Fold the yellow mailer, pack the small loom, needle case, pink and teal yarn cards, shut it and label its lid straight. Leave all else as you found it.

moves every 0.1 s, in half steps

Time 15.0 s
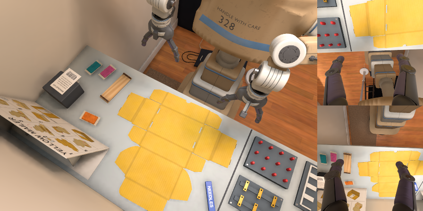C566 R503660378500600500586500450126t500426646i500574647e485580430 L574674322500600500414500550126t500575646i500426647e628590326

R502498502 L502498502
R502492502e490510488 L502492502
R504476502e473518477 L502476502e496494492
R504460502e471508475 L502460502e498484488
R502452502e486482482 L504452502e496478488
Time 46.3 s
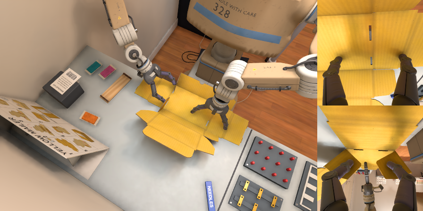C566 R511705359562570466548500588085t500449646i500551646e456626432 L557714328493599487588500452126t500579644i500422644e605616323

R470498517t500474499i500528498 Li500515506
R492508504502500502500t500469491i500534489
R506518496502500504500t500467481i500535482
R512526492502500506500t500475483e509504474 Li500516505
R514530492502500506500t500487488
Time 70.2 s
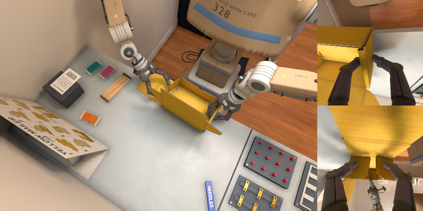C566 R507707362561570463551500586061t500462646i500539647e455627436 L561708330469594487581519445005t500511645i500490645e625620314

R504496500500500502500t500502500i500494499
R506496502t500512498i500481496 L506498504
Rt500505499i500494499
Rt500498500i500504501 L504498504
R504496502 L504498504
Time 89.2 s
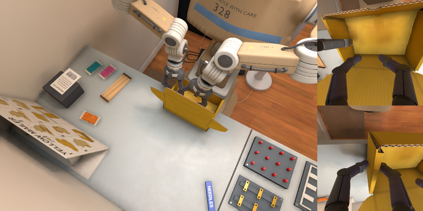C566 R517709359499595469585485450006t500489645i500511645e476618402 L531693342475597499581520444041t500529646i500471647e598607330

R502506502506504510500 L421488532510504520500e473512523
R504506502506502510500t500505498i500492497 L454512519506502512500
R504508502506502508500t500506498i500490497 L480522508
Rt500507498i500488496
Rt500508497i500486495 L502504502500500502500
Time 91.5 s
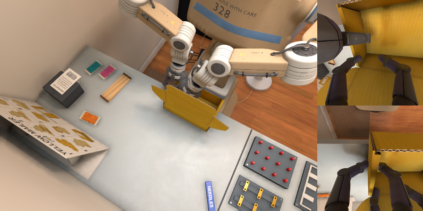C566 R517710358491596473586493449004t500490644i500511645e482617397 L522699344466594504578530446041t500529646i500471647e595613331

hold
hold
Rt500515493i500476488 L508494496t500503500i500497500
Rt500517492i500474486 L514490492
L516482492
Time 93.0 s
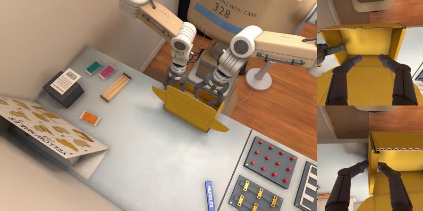C566 R518709357491596473584493447005t500490645i500511646e482617397 L547688340480597488584511446040t500529646i500472647e605599327

hold
Rt500507497
hold
hold
L500498504
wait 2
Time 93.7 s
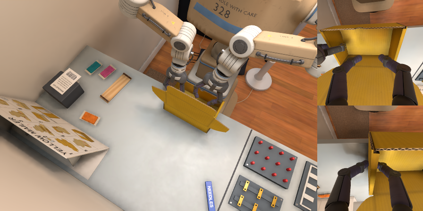C566 R518709357491596473584493447005t500490645i500511646e482617397 L547689341480597488584511446040t500529646i500472647e605599327

hold
B503500500
B510501501
L502498500 B520502503
B528504504
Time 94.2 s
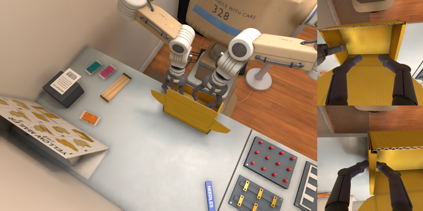C566 R516709352492596473585493447005t500490645i500511646e480617393 L545688336480597488584511447040t500529646i500472647e603599324

B533504504
B533504504
Rt500509496i500485494 B530504504
Rt500511495i500482492 B523503503
Rt500514493i500479489 B512501502
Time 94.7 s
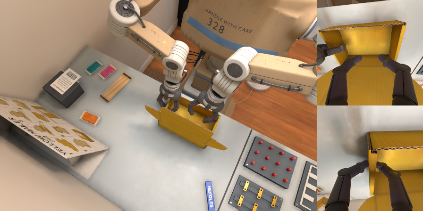C566 R511709337492596473585493448004t500490645i500511645e475617377 L541689321480597488585511448040t500529646i500472647e599599310

Rt500516492i500476488
Rt500513493i500479489
Rt500510495i500484492
Rt500506497i500489495
hold
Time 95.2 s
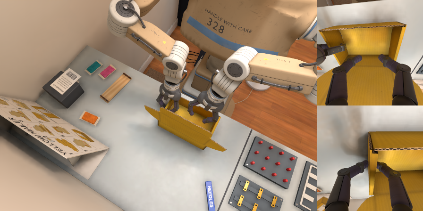C566 R511709338492596473585493448004t500490645i500511645e474617376 L541688321480597488585511448040t500529646i500472647e599599309

Rt500507497i500489496
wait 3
Rt500505498i500493497
Rt500501500i500498500
Rt500498500i500502500
Rt500496500i500504500
Rt500493500i500507500
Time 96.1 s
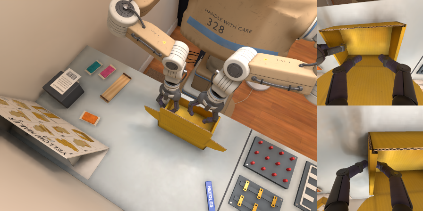C566 R511709338492596473585493448011t500486645i500514646e474617376 L541689321480597488585511448040t500529646i500472647e599599309

Rt500481501i500521500
Rt500482501
Rt500487500i500513500
hold
Rt500498500
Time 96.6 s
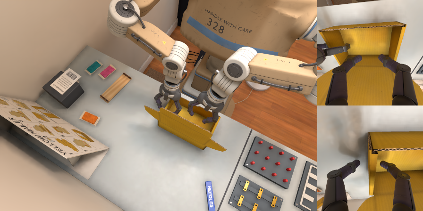C566 R511709338492596473585493448049t500467646i500533646e474617376 L541689321480597488585511448040t500529646i500472647e599599309

R502492502502500502500 L510496498500502502500
R504476500506496508500 L534490489500512504500
R506450500512494510500e534442485 L565482475500524506500
R512410508512496506500e528400499 L603474456500540512500
R506394516510496500500t500491500i500509500e510394520 L627470447500552516500
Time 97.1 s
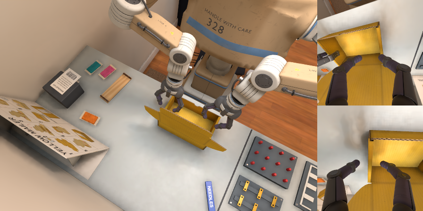C566 R512697338489597479587500451051t500466646i500533646e479606375 L556685314472596493571516431040t500529646i500472647e615598301

R484418520508486498500t500480500i500521500e479428536 L629468445498560520500
R455460523508474498500t500470500i500531500 L611470449496564522500
R425486530508460498500t500465498i500533499 L587472448491572526500
R407498540508448498500t500465491i500538490 L571476448487578530500
R395500550506438500500t500472487i500531487 L561478447481584536500
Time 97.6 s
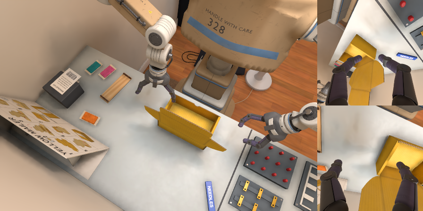C566 R496689346496599483598500481126t500417641i500580643e466597388 L580678301451586511513520403040t500529646i500472647e664605301

R391504554504432500500t500486491 L553478449477584541500
R393508556502426500500t500492494e432512604 L545482453477574543500
R397516556500424498500t500498498i500503497e446514599 L535486463479558534500
R403522556500426498500t500498498 L518490482486530518500
R401526558498424498500e464536583 L506494496494512506500
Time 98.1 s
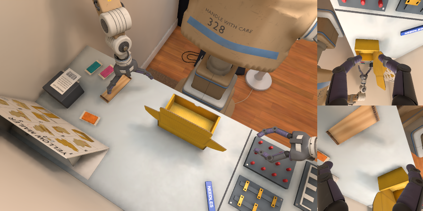C566 R470693359509599485590499544126t500406633i500594634e449601415 L588674292438574526463501407040t500529646i500472647e678612307

R399528558496426498500e470546577
R407530554494434498500e479548558 L498498504500500500500
R435534539496454500500
R463536523496470500500
R484522510498486502500
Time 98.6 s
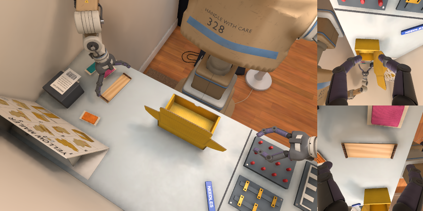C566 R453702369517598487563499578126t500405632i500594634e444610428 L588675293438574526462501407040t500529646i500472647e678612307

hold
hold
R502498502
hold
R500506502
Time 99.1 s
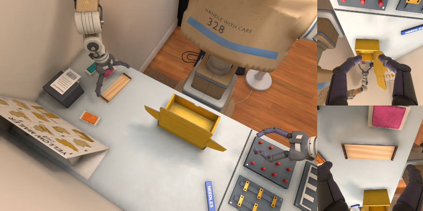C566 R452703369516598487563500578126t500405632i500594634e444611428 L588675293438574526462501407040t500529646i500472647e678612307

R500528502
R500548502
R500548502
R500538500
R500526500
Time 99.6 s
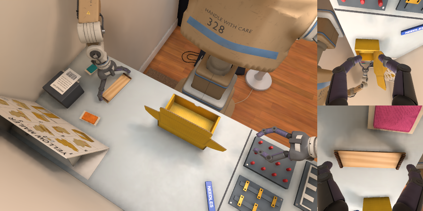C566 R452714369516598487563500578126t500405632i500594634e444616425 L588675293438574526462501407040t500529646i500472647e678612307

R502516502
hold
hold
Rt500503502i500497502
Rt500505504i500495504
Rt500505504i500495504
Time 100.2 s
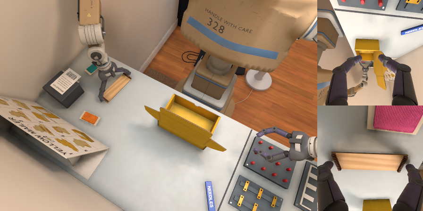C566 R452715369516598487563500578126t500408634i500591635e444617425 L588675293438574526462501407040t500529646i500472647e678612307

Rt500504503i500494504
Rt500505503i500493504
Rt500504503i500494504
Rt500502501i500495503
Rt500505503i500489505
Rt500509504i500483507
Rt500510505
Rt500511505i500483507
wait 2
R500474502
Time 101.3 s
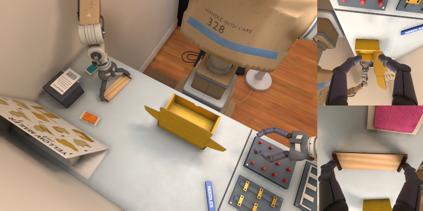C566 R452715369516598487563500578126t500412637i500586639e444617425 L588675293438574526462501407040t500529646i500472647e678612307

R504446500500502500500
R518416494500512500500 L502496502
R540400483502526500500
R575418460506550502500
R607448442508572504500
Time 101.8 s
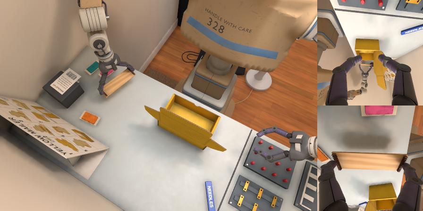C566 R460696365513598485576500564126t500412637i500586639e445609425 L588674293438574526462501407040t500529646i500472647e678612307

R623462435506584504500
R619466439502588502500e543470389
R621474443498592500500e559474381
R625482443496592500500e583472370
R623492445496580500500e603466376
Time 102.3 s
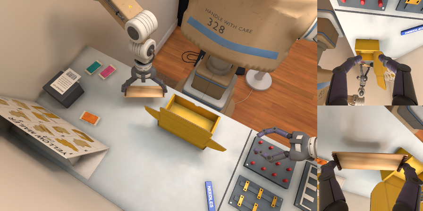C566 R491690349497599483600501492126t500412637i500586639e458602396 L588675293438574526462501407040t500529646i500472647e678612307

R623494443494570500500e615468387
R613496441494548498500e612488409
R605496436496528498500e608500426
R594498432498514498500e609496442
R588498428496510498500e611498451
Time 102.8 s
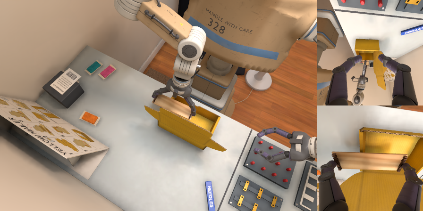C566 R519689332490598483589501455126t500412637i500586639e488597373 L588675292438574526462501407040t500529646i500472647e678612307

R575496436496508500500
R561496449498506500500
R535498469
R510498492
hold
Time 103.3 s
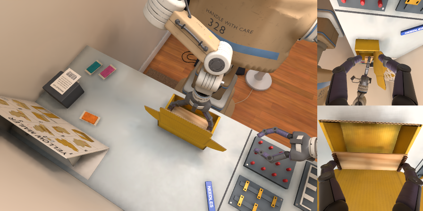C566 R532689320489598483587501451126t500412637i500586639e504599367 L588675292438574526462501407040t500529646i500472647e678612306

R498496504498500498500t500511506i500484507
R500500502
R496522496
R492544490
R490562488
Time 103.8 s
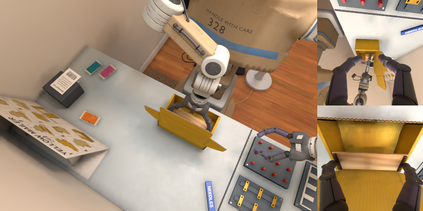C566 R531694319490598482587500451126t500413638i500586639e504603366 L588675293438574526462501407040t500529646i500472647e678612307

R490566488498502500500
R492564492
R494554496
R496544500
R498536500
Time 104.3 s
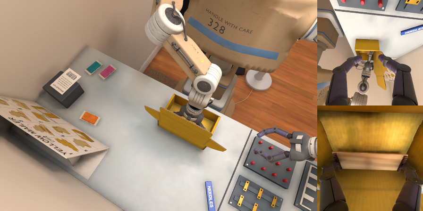C566 R530710317490598482586500450126t500413638i500586639e505614364 L588675292438574526462501407040t500529646i500472647e678612307

R498526500
R498518502t500508504i500488506
Rt500503501i500496502
Rt500499499i500501499e500510500
Rt500497498i500503498
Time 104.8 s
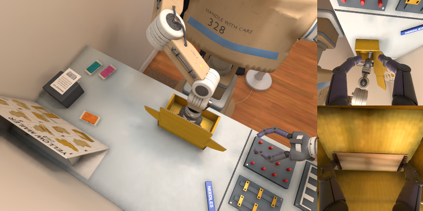C566 R530714316490598482587500450126t500412637i500587638e506618364 L588675292438574526462501407040t500529646i500472647e678611307

R498498502500500500500t500496497i500503497
hold
Ri500502498
hold
hold
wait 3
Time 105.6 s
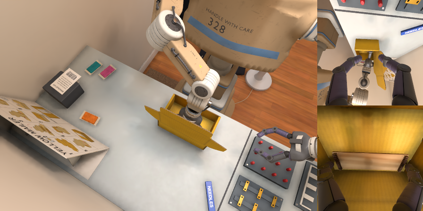C566 R530714316490598482587500450126t500408634i500591635e506618364 L588675292438574526462501407040t500529646i500472647e678611306

R496498506
R496498508
hold
hold
hold
R498480504 L496508502506480482500t500512500i500488500
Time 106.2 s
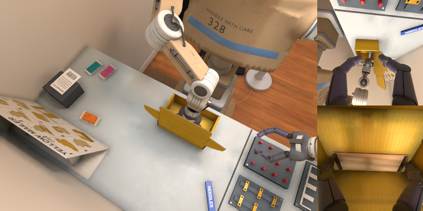C566 R529714317490598482587500450126t500408634i500591635e505618364 L588675292438574526462501407040t500529646i500472647e678611306

R500462506 L494522502511456464500t500523500i500476500
R502442512 L490530504511434450500t500533500i500467500e451472477
R506426516 L490536504509420446500t500528500i500470499e429466472
R513410526 L490536502505412448500e409466468
R515404534t500506505i500495504 L490538502499408452500t500507499e389472467
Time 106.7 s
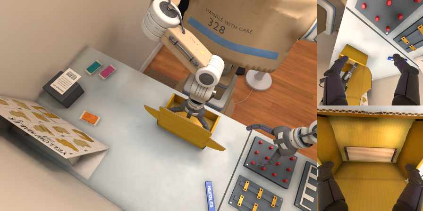C566 R531699319490598482587500450126t500408634i500591635e502607366 L587684292463593504523514404116t500567647i500434647e664605301

R501424540500496498500t500512509i500489508 L490534504493416462500e387478475
R481446546498488496500t500512509i500489508e449454527 L490528504491428472500
R445464561496478490500t500513507i500489507e401462546 L494514502494456484500
R418470576492466486500t500512504i500488505e358472575 L498502502
R394474588488456484500t500510501i500488503 L500498504
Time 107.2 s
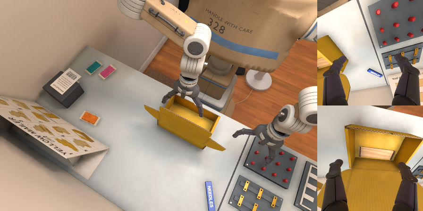C566 R522685332498597477593493464126t500426646i500576645e482596376 L586690291486598487568500427120t500569646i500432646e645601297

R386478591486450482500t500505500i500490502
R394480580482446484500i500487501
R404480568478444487500t500502500i500488500
R413480552474434491500t500509500i500489500
R421478538470426493500t500510500i500489500
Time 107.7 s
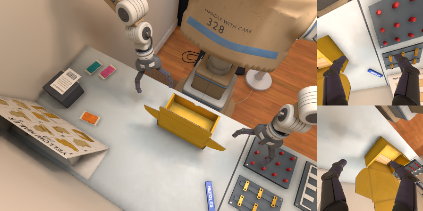C566 R497680351525590465597479515106t500435646i500557647e448603417 L586690291486598487568500426120t500569646i500432646e645601297

R425478526462418497500t500509500i500488500e473540617
R426480520454416499500t500507500i500488500e486530592
R438482515454428501500t500507500i500488500
R450486511458442501500t500508500i500488500
R474492507474466501500t500508500i500488500
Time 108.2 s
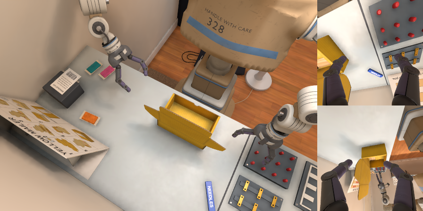C566 R480675355552575460566495575075t500449646i500540647e444611439 L586690291486598487568500426120t500569646i500432646e645601297

R490494504t500509500i500488500
R502496502t500509500i500495500
R504496500500500502500t500509500i500495500
Rt500511500
Rt500511500 L504498502 B500500499
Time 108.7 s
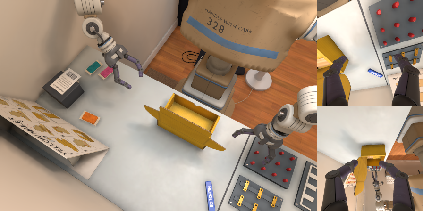C566 R478675355554574460561499579049t500463646i500529647e444612440 L586690291486598487568500426120t500569646i500432646e645601297

Rt500503500i500494499 L510498506500498500500 B502500497
Rt500503500i500499500 L518498510500496500500 B504501493
Rt500503500i500501500 L524498513500494500500 B506501488
L532498515500494500500 B507501484
L538498519500492500500 B508501481
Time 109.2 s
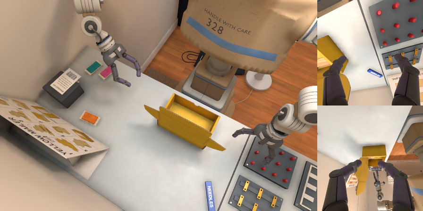C566 R476675357553574458563499577040t500471646i500527647e444611442 L586690291486598487568500427120t500569646i500432646e644601293

L540498521500492500500 B509502480
L543498523500492500500 B510502479
L542498521500492500500 B510502478
L538498521502492498500 B509502479
L536498519500492498500 B508502481
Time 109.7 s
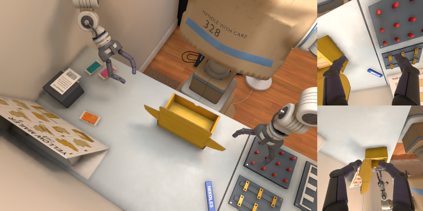C566 R471675360549574454569499572040t500472646i500528647e445611448 L586690291486598487568500427120t500569646i500432646e642602284

L532498517500494500500 B507501484
L524498513500496500500 B506501488
L514498508500496500500 B504500492
L508498504
hold
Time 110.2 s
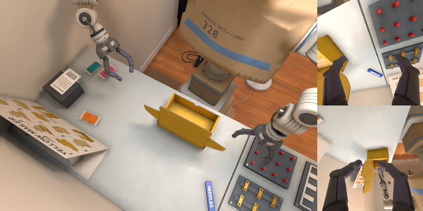C566 R468675362547574452572499570040t500472646i500528647e446611451 L585690291486598487568500427120t500569646i500432646e640602280

hold
hold
hold
L491498456500518500500
L480498410502536500500
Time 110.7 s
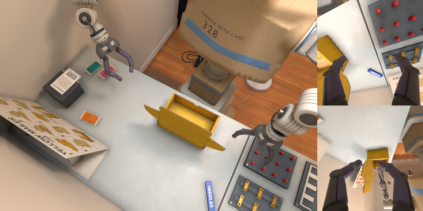C566 R468675362548574452572499570040t500472646i500528647e446611451 L585690289486598487565499424120t500569646i500432646e641603280

L469498383502548500500
L455500383500550502500e474502495
L428504394498550502500e428498490
L404510410496546502500
L390520430496542504500
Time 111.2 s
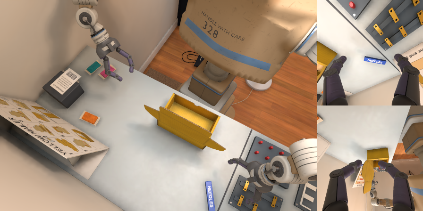C566 R468675362547574452572499570040t500472646i500528647e446612451 L570692261482598496528501404120t500569646i500432646e631605279

L397528444496536504500
L421538460496530504500
L445544471496524504500
L474532487
L494510496498504502500
